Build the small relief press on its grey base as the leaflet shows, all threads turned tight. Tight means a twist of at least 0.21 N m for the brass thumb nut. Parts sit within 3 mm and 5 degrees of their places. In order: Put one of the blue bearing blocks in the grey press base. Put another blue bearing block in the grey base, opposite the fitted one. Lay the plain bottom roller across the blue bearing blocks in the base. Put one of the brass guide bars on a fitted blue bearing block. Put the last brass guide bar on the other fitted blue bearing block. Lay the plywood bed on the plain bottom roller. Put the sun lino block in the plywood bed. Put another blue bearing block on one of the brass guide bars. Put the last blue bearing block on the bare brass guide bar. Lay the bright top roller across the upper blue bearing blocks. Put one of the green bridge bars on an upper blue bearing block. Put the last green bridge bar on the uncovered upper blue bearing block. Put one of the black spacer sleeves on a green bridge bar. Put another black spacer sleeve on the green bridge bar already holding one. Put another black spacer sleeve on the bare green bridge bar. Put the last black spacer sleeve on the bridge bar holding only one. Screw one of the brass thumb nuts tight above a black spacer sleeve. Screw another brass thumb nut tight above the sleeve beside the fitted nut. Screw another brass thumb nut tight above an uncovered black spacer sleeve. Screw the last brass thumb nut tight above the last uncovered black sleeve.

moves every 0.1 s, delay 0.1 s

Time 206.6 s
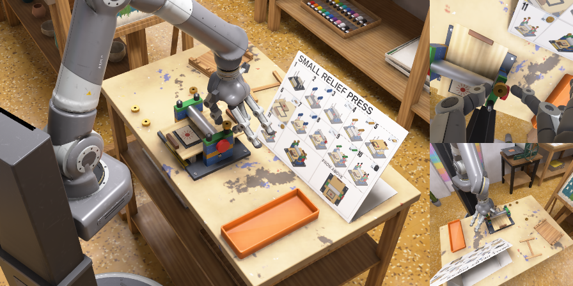C544 R509785561500600500591500458036t500469676i530624657m500528678r470622659e445652521

R500500501500451500500
R500500501500451500500r500502498
R500500500500451500500
R500500500500451500500
R500500501500451500500
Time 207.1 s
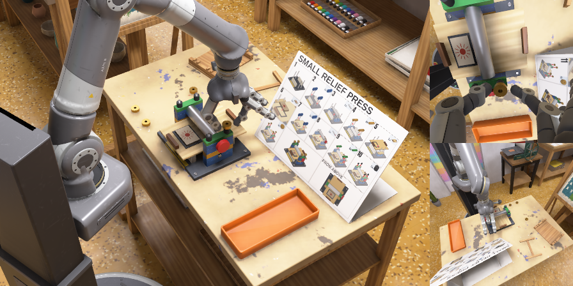C544 R509785562500600500591500542036t500469676i530624657m500528678r470623659e447652519

R500500501500451500500
R499500500500451500500
R499500500500451500500
R499500500500451500500
R499500500499451500500e508501492
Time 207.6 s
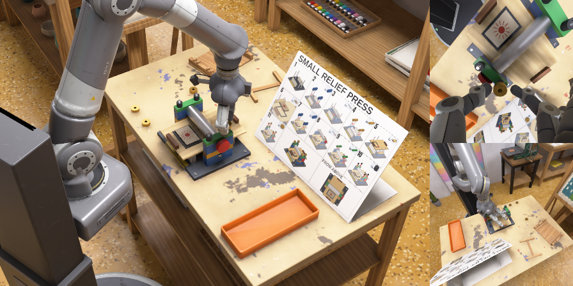C544 R509785562500600500507500600036t500469676i530624657m500528678r470623659e450652514

R499500500499451500500
R500500500500451500500
R499500500500451501500t500506500m500495500r500502498
R499500499500450500500
R500500499500451500500t500506500m500495500
